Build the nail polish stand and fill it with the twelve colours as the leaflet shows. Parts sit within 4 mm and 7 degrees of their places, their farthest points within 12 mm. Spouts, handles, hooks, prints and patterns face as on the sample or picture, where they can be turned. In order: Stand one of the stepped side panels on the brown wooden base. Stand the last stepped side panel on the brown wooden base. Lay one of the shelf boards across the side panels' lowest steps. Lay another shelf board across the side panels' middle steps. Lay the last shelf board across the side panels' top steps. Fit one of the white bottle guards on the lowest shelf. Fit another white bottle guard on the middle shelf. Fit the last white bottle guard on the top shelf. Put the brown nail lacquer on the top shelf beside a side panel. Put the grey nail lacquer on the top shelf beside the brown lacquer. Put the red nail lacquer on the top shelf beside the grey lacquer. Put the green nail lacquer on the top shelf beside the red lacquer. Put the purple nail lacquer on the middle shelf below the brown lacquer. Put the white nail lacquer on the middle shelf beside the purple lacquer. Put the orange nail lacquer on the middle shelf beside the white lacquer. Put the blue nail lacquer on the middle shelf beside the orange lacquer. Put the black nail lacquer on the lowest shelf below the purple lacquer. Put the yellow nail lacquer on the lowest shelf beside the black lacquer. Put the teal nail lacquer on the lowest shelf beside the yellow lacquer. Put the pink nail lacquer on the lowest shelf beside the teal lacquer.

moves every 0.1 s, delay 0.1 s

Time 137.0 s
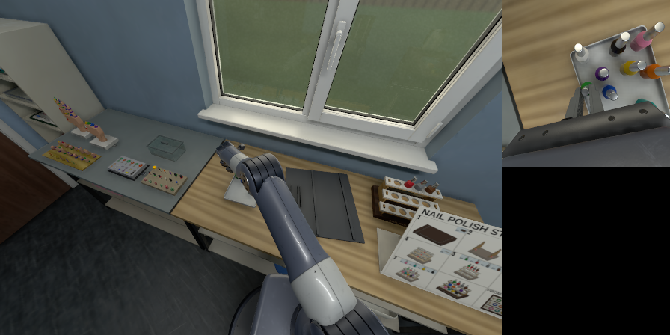C549 R479685407511594533594501466014e507589322

R502460498
R511462497
R522468495
R536476493
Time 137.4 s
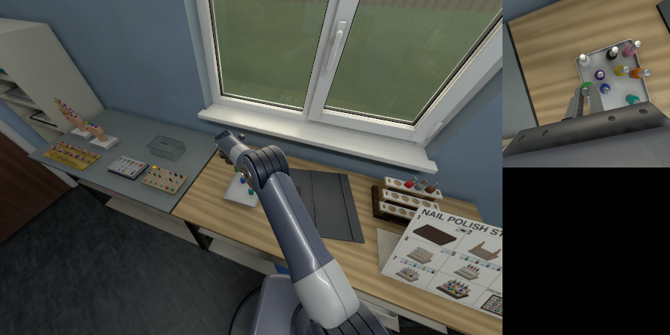C549 R481670407511594533594501466014e510579320

R546483491
R551490491
R552493491
R553495490
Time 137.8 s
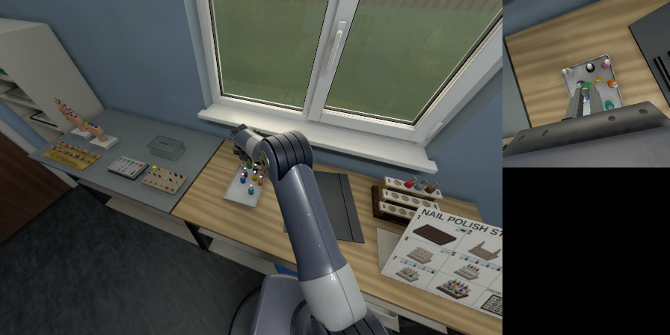C549 R499662405511594533594501466014e520565316

R554495490
R554496490
R553496490
R552496491
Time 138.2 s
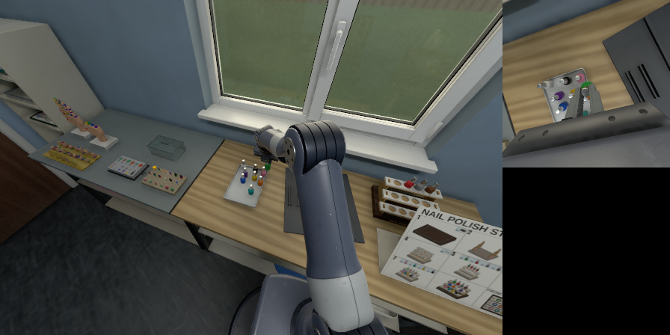C549 R522661401511594533594501466014e532557314

R553496491
R554496490
R553496490
R553495490
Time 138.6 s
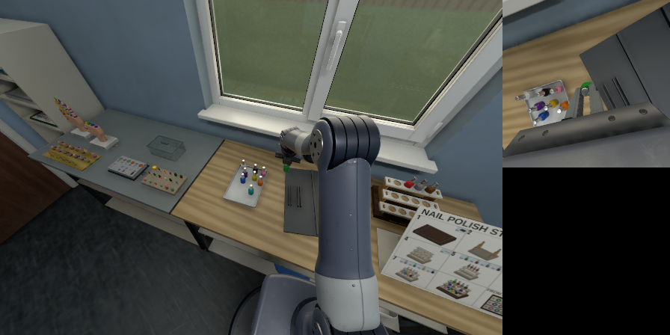C549 R548659397511594533594501466014e546552310

R554496490
R553496490
R553496491500500500500
R553496491
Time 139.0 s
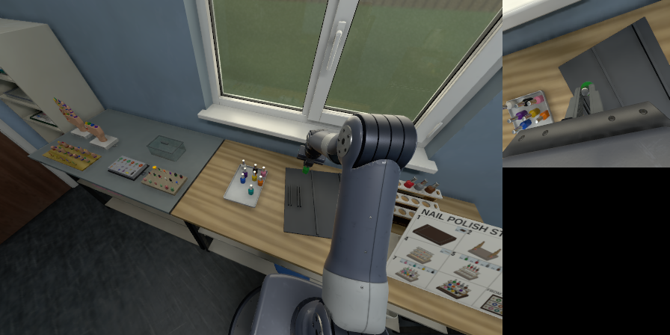C549 R571658394511594533594501466014e557550308

R554496490
R553496490
R552496491
R552496491
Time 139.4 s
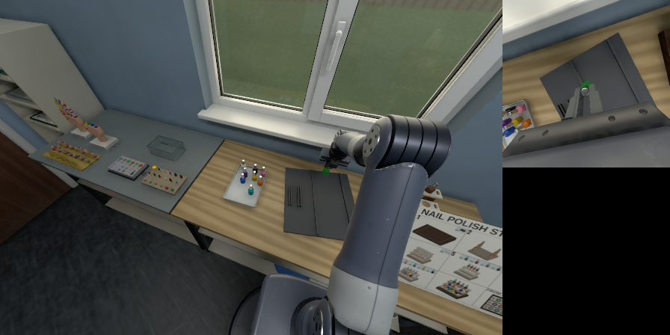C549 R594657391511594533594501466014e569551306

R552496491
R553496490
R553496490
R552496490
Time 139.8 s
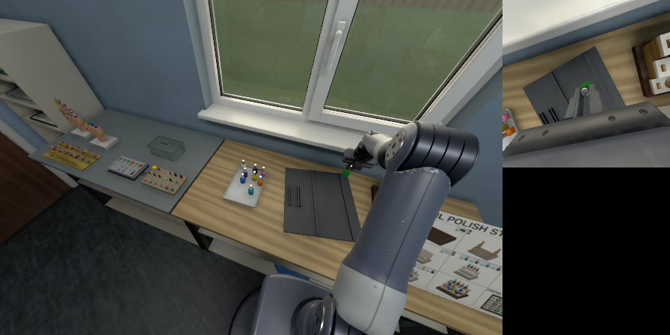C549 R615656388511594533594501466014e577553305

R553496490
R553496491
R553496491
R552496491
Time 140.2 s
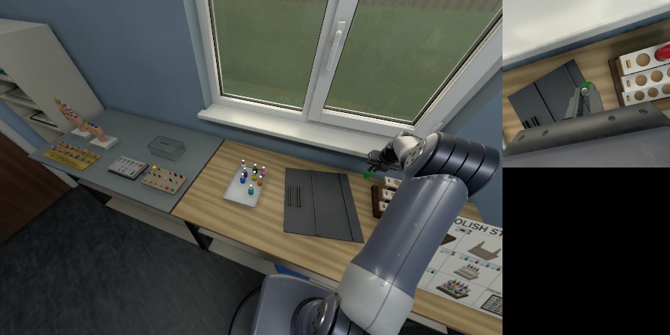C549 R638654384511594533594501466014e589559303

R552497491
R550499491
R546501492
R534504494
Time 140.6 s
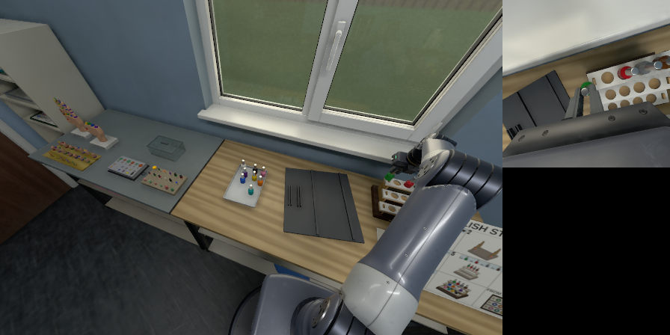C549 R663654381511594533594501466014e603573302

R521507496
R509505498
hold
hold
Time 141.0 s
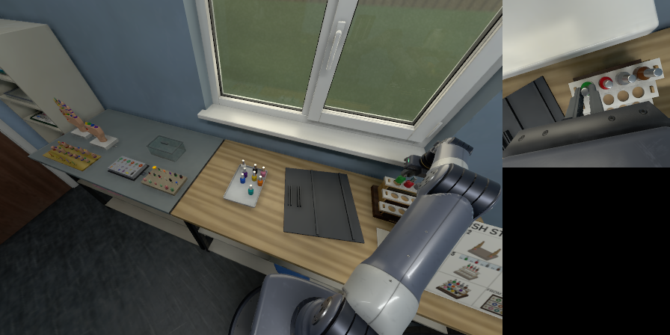C549 R671656379511594533594501466014e606578302

hold
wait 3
R498499499
hold
hold
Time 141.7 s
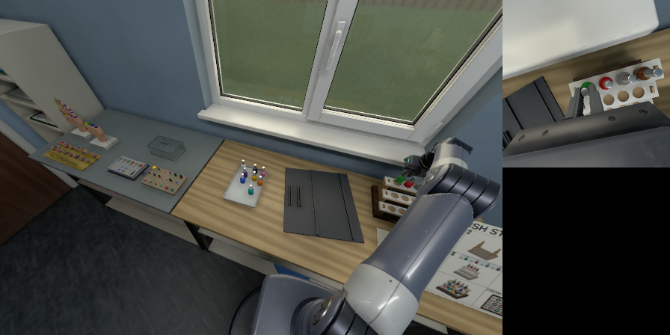C549 R671656379511594533594501466014e606577302

hold
R500504499
R500510499
R500512499
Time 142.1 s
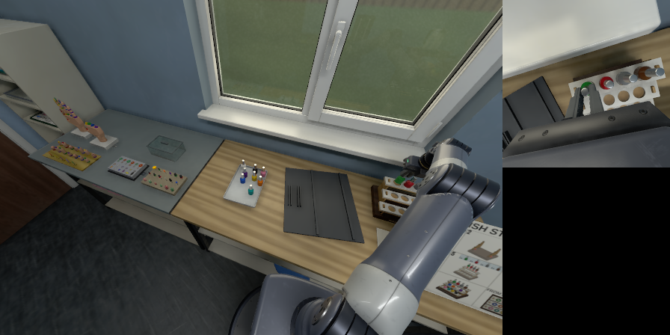C549 R671658379511594533594501466014e606578302

R499510499
R499505499
R499502500500500501514
R499502500500500501500
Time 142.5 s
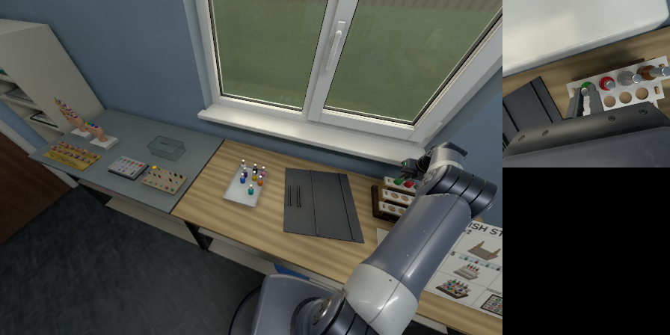C549 R671661380511594534594501466016e607580303

hold
hold
R500496499
R500488499
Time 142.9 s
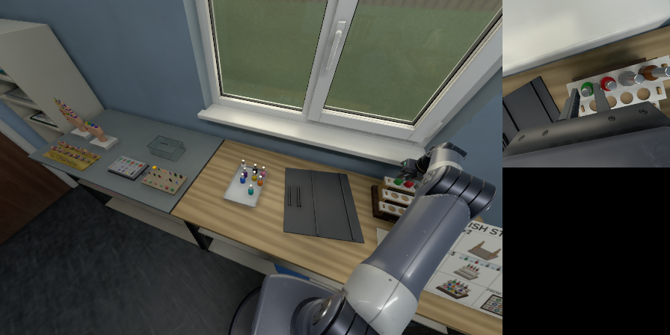C549 R671661379511594534594502466028e607580303

R498478499
R489474501
R477477502
R462485505
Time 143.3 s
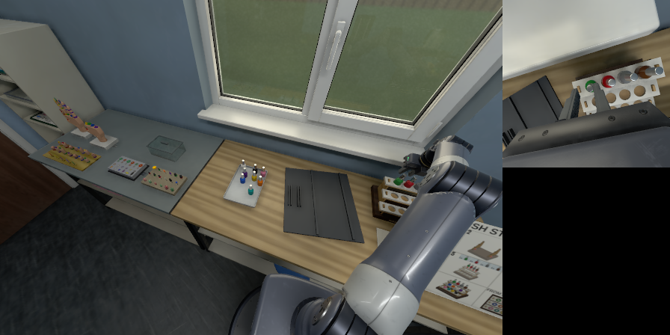C549 R666652380511593534594502466028e603572302

R451494507
R446501508
R446504508
R445506508
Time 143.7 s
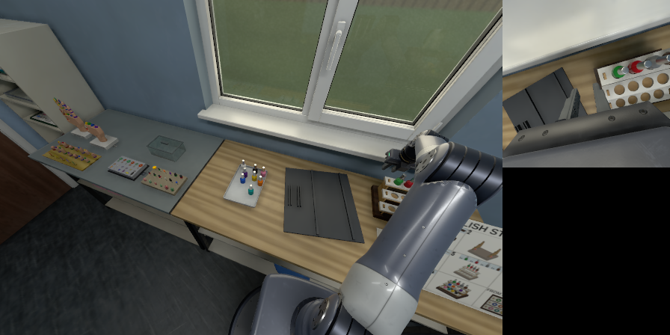C549 R644651383511594534594501466028e591561302

R445507507
R447507507
R446507508
R446507508
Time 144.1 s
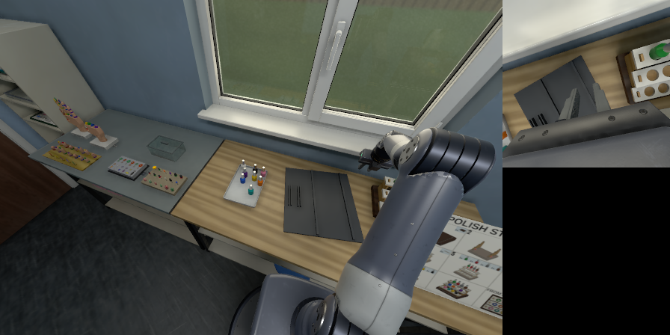C549 R624654386511594534594501466028e583556304

R446507507
R447507507
R447507508
R446507508
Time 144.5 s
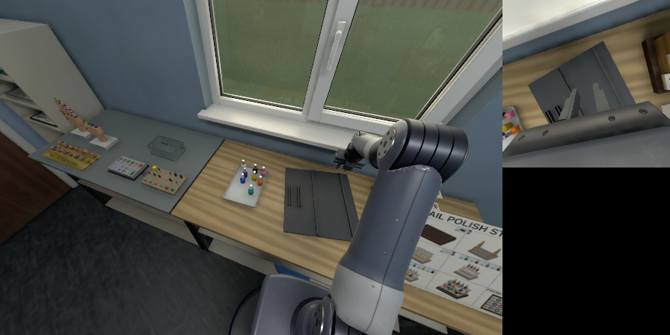C549 R600658390511594534594501466028e572552306

R447507507
R447507508500500500500
R448507508
R448507508
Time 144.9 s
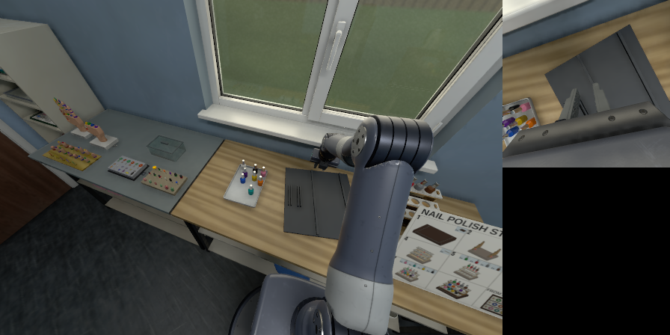C549 R574662394511594533594501465028e558552310

R447507507
R447507507
R447507508
R448507508
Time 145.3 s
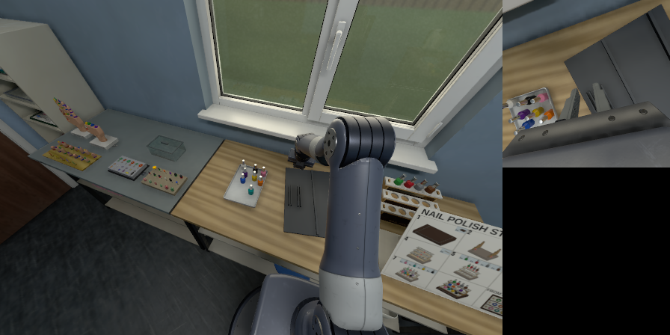C549 R551665397511594533594501465028e546555313

R447507507
R447507508
R447507508
R448507508
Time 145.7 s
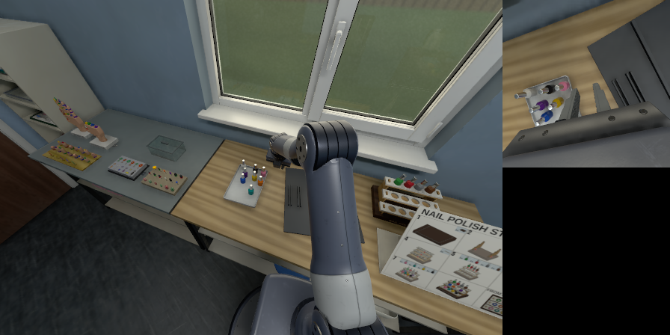C549 R527669401511594533594501465028e534560317

R448506507500500500500
R447507507
R448508508
R451510508
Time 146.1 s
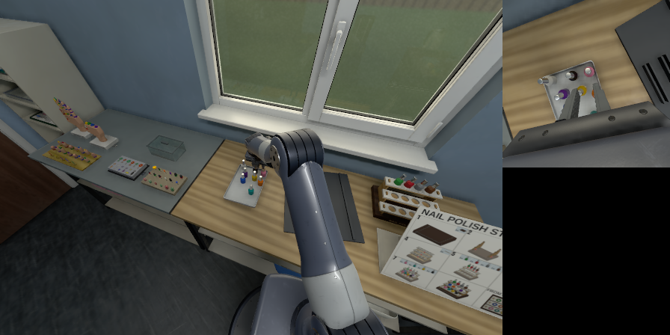C549 R504672404512594533594500465028e521569319

R455511507
R466511504
R480510502
R492506501
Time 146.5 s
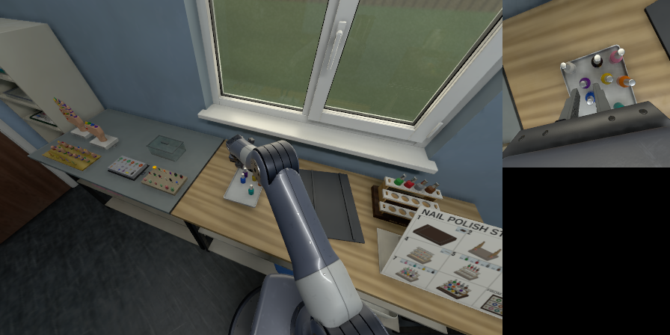C549 R489678406512594533594500465028e513579321

R498502500
hold
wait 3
R502499498
hold
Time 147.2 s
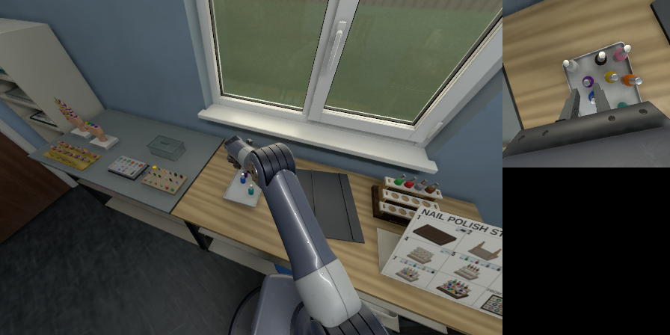C549 R488678407511594533594501465028e513579321

R502498499
hold
hold
hold
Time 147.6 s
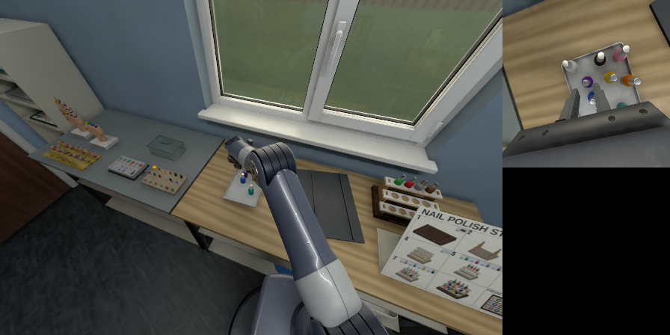C549 R489678406511594533594501465028e513579321

R501508502
R502517505
R503520506
R503517505
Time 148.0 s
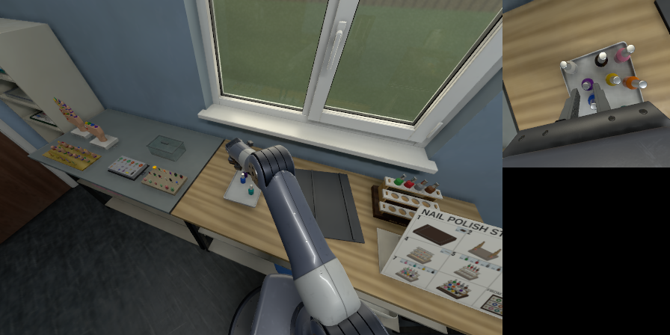C549 R489684409511594533594501465028e513584323

R503510502
R501502500500500500481
hold
hold
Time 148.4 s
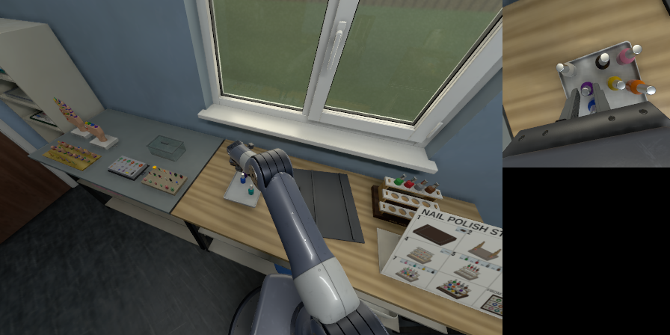C549 R490687409511594532594500465023e513587324

R501499499
hold
hold
R501497499
R501487499
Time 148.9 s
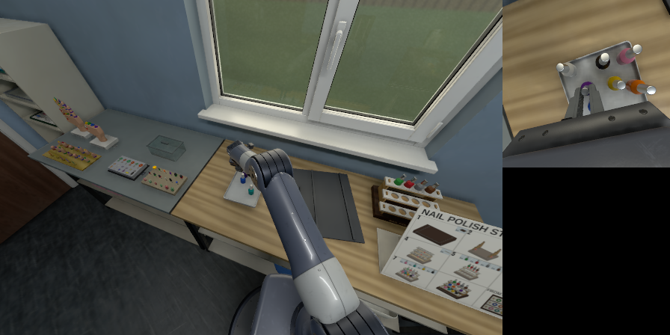C549 R490687409511594532594501465014e513587324

R501475499
R506460497
R513450496
R526451493
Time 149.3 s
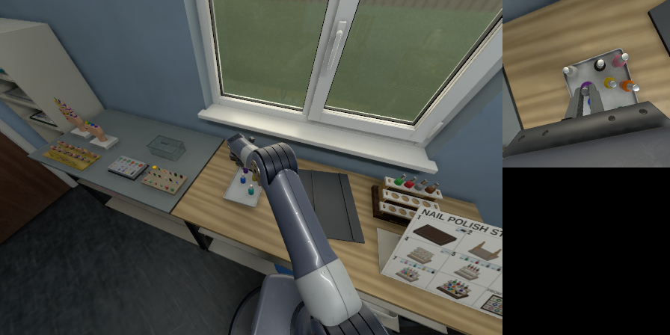C549 R492674409511594533594501465014e514580322

R539460490
R550473489
R556485487
R559495486
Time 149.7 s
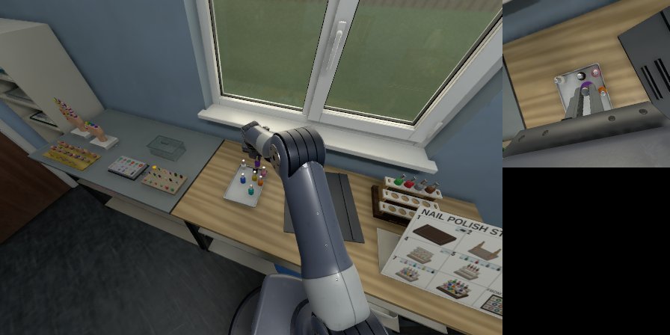C549 R509660406511594533594501466014e524564317

R559499486
R559501487
R559500487
R560501486
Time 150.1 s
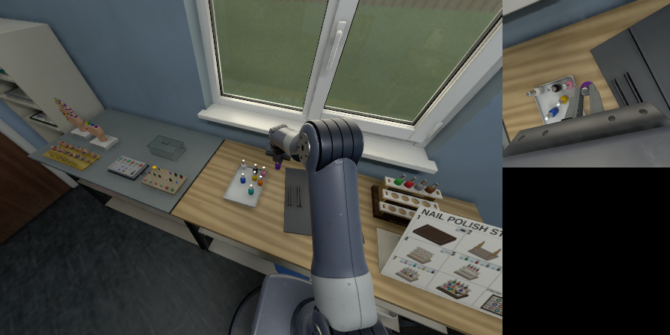C549 R538660400511594533594501466014e540554312

R560500486
R560500486
R560500486
R559501485
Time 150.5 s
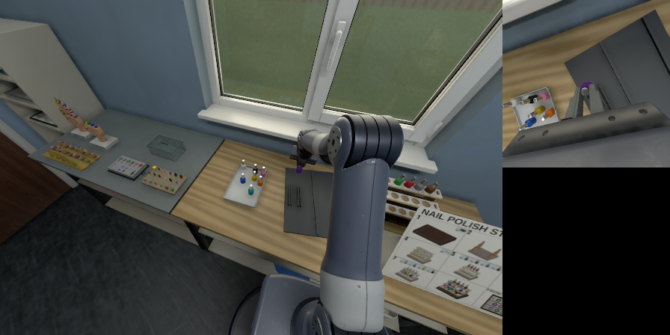C549 R561660395511594533594501466014e550552310

R558501485
R558501485
R559500485
R558500484
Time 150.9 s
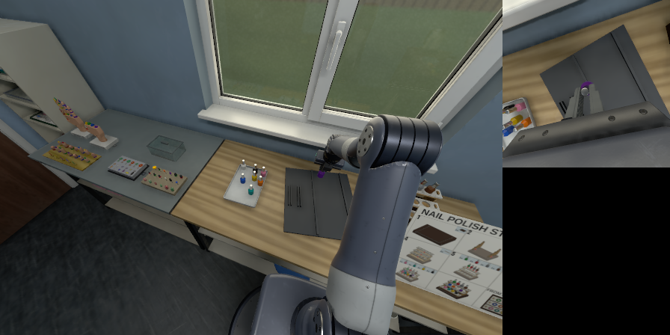C549 R587661390511594533594501466014e562551308

R558500483
R558501483
R558501483
R558501482
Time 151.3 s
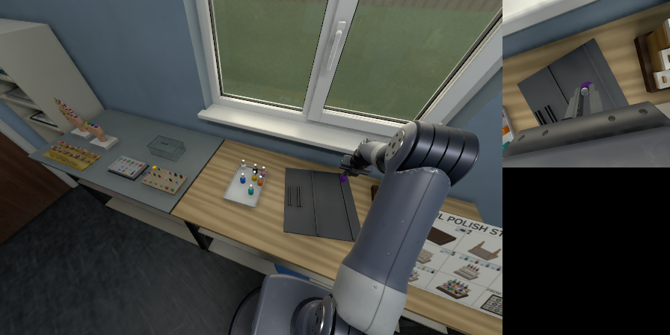C549 R612662383511594533594501466014e575553305

R558500482
R557501481
R558501481
R557501480
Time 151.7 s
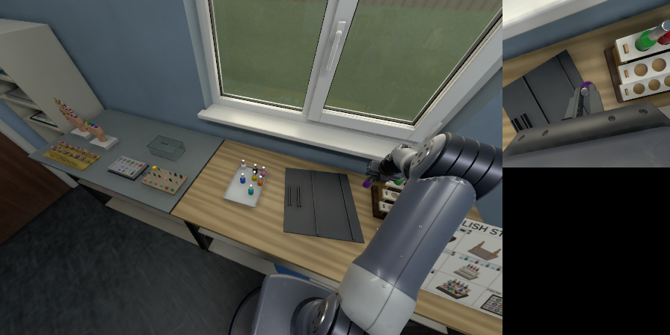C549 R638662376511594533594501466014e588557301

R557500480
R556500480
R557501479
R557501479
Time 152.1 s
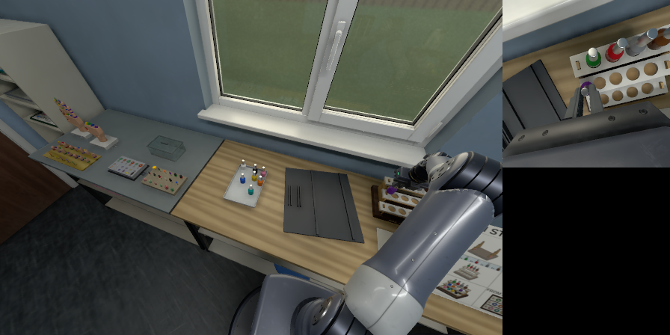C549 R663663368511594533594501466014e601565298

R556501479
R553501480
R548500481
R537500485
